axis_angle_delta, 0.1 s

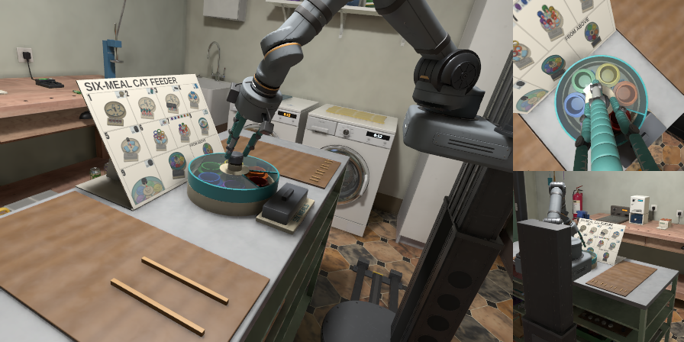R 563 297 135, 39 -24 -89, -8 -97 23, 48. Base. Camera 223 1006 409, 33 -86 -39, -91 -40 13

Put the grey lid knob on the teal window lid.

position: 0.0 0.0 -0.3; gripper: 6.2
